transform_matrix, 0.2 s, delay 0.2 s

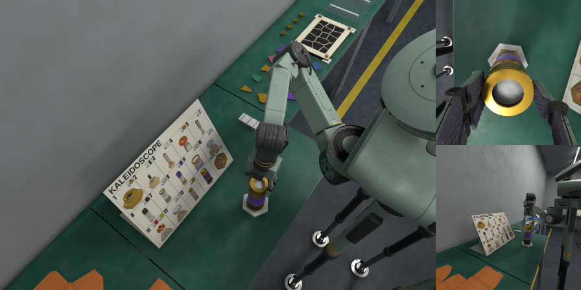R 404 178 173, 0 6 -100, 99 12 0, 58. Base. Camera 232 575 1088, 34 -40 -85, -80 -60 -3
matrix: -0.121 0.993 -0.005 0.404 0.991 0.121 0.058 0.178 0.058 0.003 -0.998 0.173; gripper: 0.058
base: 0.000 0.000 0.000

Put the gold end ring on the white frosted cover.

matrix: -0.121 0.993 -0.004 0.404 0.991 0.121 0.056 0.178 0.056 0.003 -0.998 0.170; gripper: 0.052
